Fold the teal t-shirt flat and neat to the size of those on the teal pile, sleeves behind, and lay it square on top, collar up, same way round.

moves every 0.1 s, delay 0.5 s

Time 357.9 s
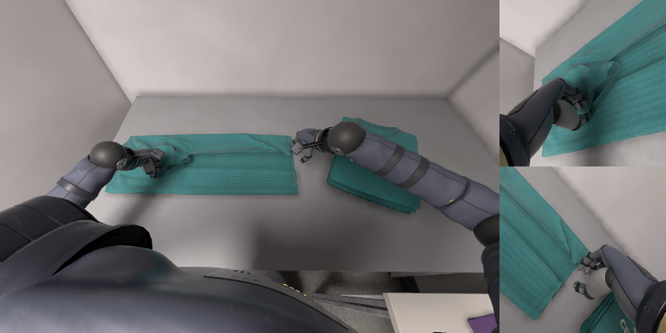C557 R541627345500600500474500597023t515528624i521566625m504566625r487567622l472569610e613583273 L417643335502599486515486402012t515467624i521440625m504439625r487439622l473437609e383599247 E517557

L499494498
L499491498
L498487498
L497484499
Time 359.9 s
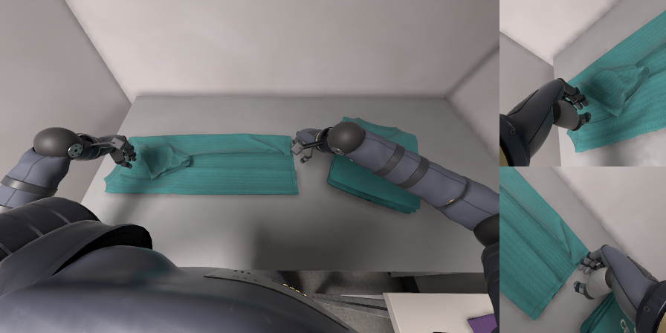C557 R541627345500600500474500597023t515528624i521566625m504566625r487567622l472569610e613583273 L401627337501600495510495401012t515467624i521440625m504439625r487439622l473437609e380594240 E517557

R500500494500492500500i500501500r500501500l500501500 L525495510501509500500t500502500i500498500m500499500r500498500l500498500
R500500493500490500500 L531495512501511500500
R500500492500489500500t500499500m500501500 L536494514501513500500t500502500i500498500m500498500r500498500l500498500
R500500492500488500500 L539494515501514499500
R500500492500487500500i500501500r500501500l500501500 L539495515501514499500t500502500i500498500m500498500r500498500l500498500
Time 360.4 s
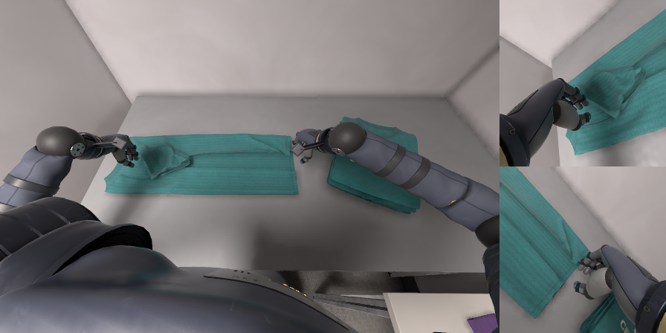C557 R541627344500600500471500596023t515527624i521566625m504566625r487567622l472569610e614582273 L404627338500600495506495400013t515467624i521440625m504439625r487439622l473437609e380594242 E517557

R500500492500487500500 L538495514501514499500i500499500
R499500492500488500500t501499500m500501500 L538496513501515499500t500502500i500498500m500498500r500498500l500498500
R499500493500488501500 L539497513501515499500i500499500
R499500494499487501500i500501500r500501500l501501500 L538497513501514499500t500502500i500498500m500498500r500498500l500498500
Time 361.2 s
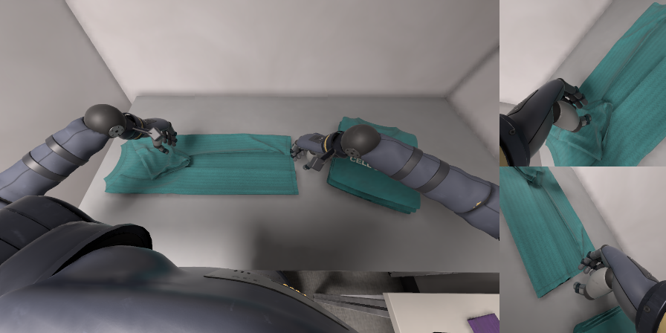C557 R541627338500600500441500580027t515526624i521568625m504568625r487569622l472570609e619579269 L434623350499600497468497405020t515471624i521436625m504436625r487435622l472433609e374584268 E517557

R498500496500488500500 L539499510501514499500i500499500l500499500
R498501496500489500500t500499500m500501500l500501500 L540500510501514499500t500502500i500499500r500499500l500499500
R498501496500490500500t500499500 L541501510500514499500i500499500m500499500l500499500
R498502496500491500500t500499500i500501500m500501500r500501500l500501500 L543501510500514500500i500498500m500499500r500498500l500498500
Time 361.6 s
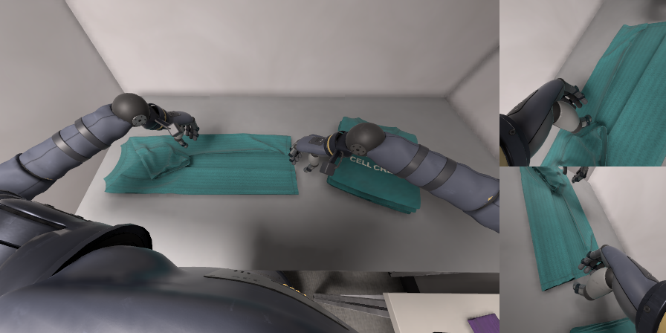C557 R540627335500600500426500567029t515525624i521569625m504569625r487569622l473571609e620577268 L451622355499600499448498415024t515473624i521434625m504434625r487433622l472431609e379584283 E517557

R497502497500491501500t500499500l500501500 L544502509500513500500
R496503497499490500500t500499500i500501500m500501500r500501500l500501500 L544503509500513500500t501501500m500499500
R496504497500490500500t500499500l500501500 L544504509501514499500
R496504498500491500500t500498500i500501500m500501500r500501500l500501500 L543505509501514499500t500502500i500499500m500498500r500499500l500499500
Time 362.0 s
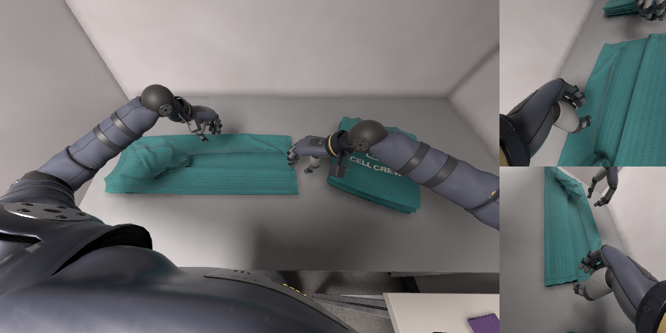C557 R540628333500600500415500553030t515524624i521570625m504570625r487570622l473572609e620576269 L468622361499600500431500428026t514474624i521432625m504432625r487432622l472430609e391594295 E517557

R496504498500491500500l500501500 L542505508500513500500
R496504498500490500500i500501500m500501500r500501500l500502500 L541505507500513500500t500502500i500498500r500498500l500498500
R496505498500490500500i500501500 L537506506500514499500i500499500
R496505499500491500500t500499500i500501500m500501500r500501500 L534506506500514499500i500499500m500499500l500498500
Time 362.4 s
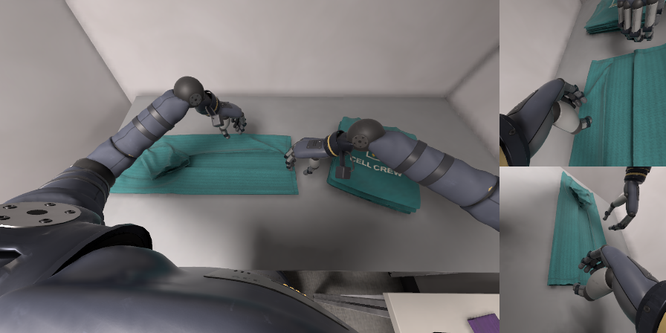C557 R538629332500600500408500540032t515523624i521571625m504571625r487571622l473573609e619577270 L487623365499600499417499444029t515475624i521431625m504431625r487430622l472428609e407599307 E517557

R496505499500491500500 L530506505501513500500i500499500
R497505499500491500500t500499500i500501500m500501500r500501500 L526507504501513500500t500501500m500499500r500499500
R497505499500492500500 L521507503500511499500
R497506499500494500500 L518507503500508499500i500499500m500499500
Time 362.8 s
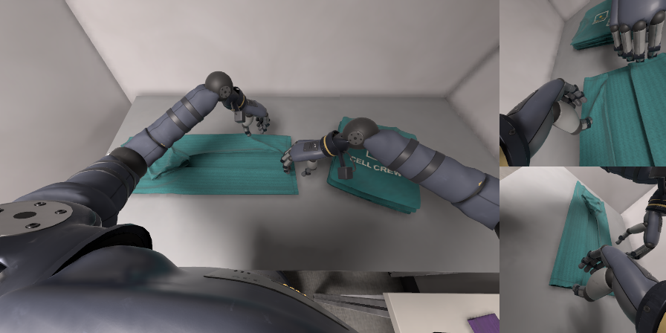C557 R537631331500600500403500526035t515522624i521572625m504572625r487572622l473574609e617578272 L506625369499600500407499463033t515477624i521429625m504429625r487429622l472427609e424600316 E517557

R497506499500496500500 L515509502500506500500
R498507499500497500500 L514510502501504500500
R498507499500498500500 L513511501501503500500
R498508499500498500500 L512512501500503500500t500501501r500499500l500499500
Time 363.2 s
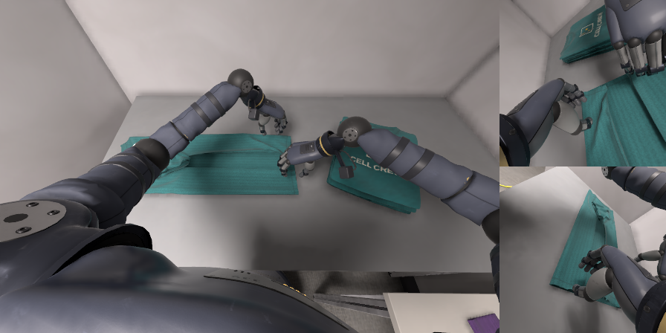C557 R535633330500600500401500512036t515521624i521573625m504573625r487573622l473575609e614579274 L520628372499600500401499483034t515478624i521428626m504428626r487428622l472425609e437598321 E517557

R499509500500498500500e498500502 L510514502500502500500
R499509500500498500500 L508514501500502500500t500501500
R498507500 L505513500500503500500
R498506500500499500500 L503511500
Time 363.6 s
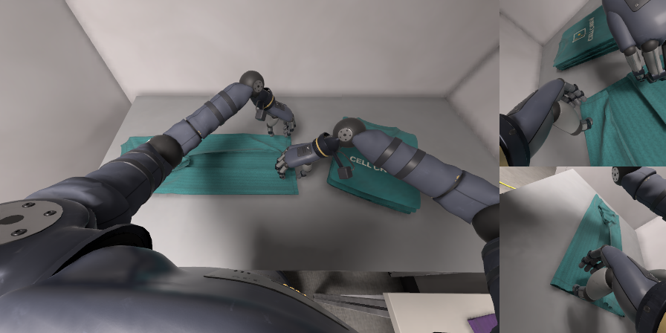C557 R534636330500600500400500504037t515521624i521573625m504573625r487574622l473575609e612581275 L527632373499600500400499493036t515478624i521427626m504427626r487427622l472425609e445597323 E517557

R499505500 L501508500501501499500
R499504500500499500500 L501506500
L500503500500501500500
hold
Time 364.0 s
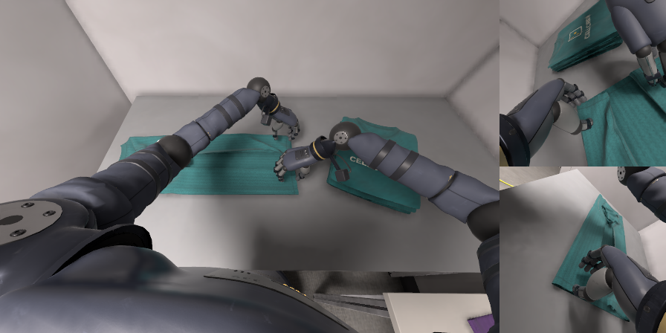C557 R533640330500600500400500501037t515521624i521573625m504573625r487574622l473575609e611582276 L531638373499600500400499497037t515479625i521427626m504427626r487426622l472425609e451597322 E517557

hold
hold
R501501499 L500501500
R500504500 L500503500
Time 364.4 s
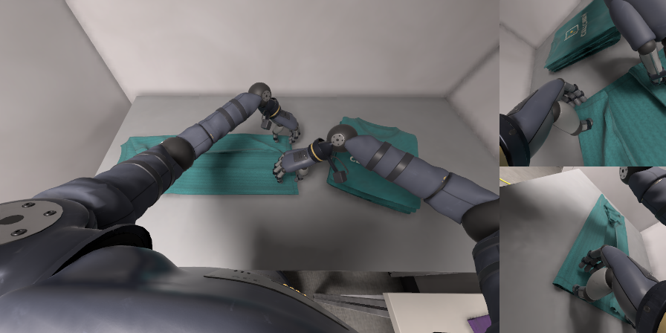C557 R533642330500600500400500500037t515521624i521573625m504573625r487574622l473575609e610583276 L533642374500600500400500499037t515480624i521427626m504427626r487426622l472425609e452598322 E517557

R500507500 L500505499
R500508500 L500506500
R500506500 L500507500
R500505499 L500507500
R500505499 L500506500
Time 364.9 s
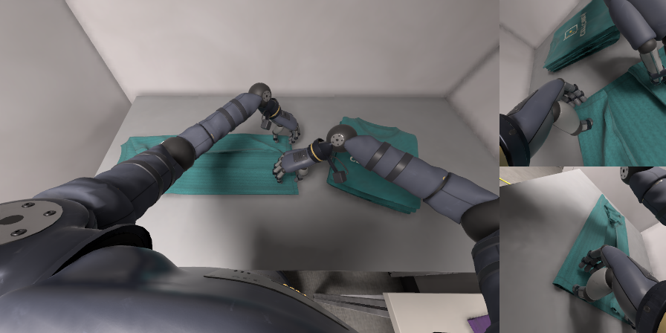C557 R533642330500600500400500500037t515521624i521573625m504573625r487574622l473575609e610583276 L532643374500600500400500500037t515480624i521427626m504427626r487426622l472425609e452598322 E517557

R500505500 L499505500
R500505500 L499505500m501499500
Rm501501500 Lr500500499
L499504500m501498500
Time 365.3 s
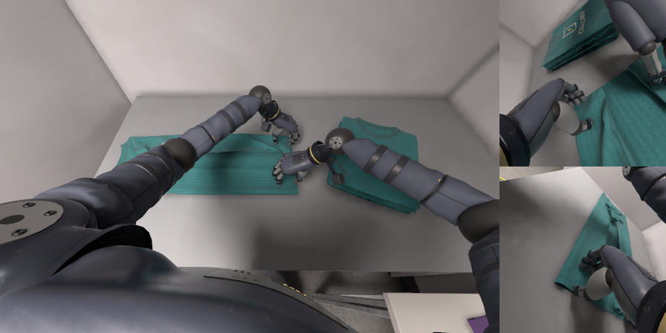C557 R533645330500600500400500500037t515521624i521573625m504573625r487574622l473575609e609585276 L533645374500600500400500500037t515480624i521427626m504427626r487426622l472425609e453599321 E517557

R500503500 Li500499500
hold
Rt501501500 Lt501499500
Lm500498501r500500501
